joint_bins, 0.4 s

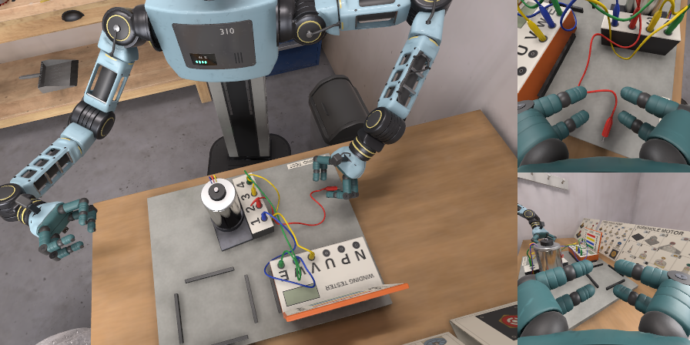R joints 37 31 2 68 112 -82 12, 602 -250 216, 36 93 1, 93 -36 10, 23, tips 19 -20 109, 19 20 109, -19 20 109, -19 -20 109. L joints 2 103 -22 121 128 -33 36, 437 271 86, 37 -57 -73, -84 -54 0, 38, tips 19 27 111, 19 -27 112, -19 -27 112, -19 27 111. Torso joints 651. Base. Camera 796 162 848, -47 -7 -88, -2 100 -7

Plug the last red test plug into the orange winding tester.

128 128 128 128 128 128 128 52 128 128 128 128 128 128 128 128 128 128 128 128 128 128 128 128 128 128 128 87 128 128 128 128 128 128 128 128 127 128 128 128 128 128 128 128
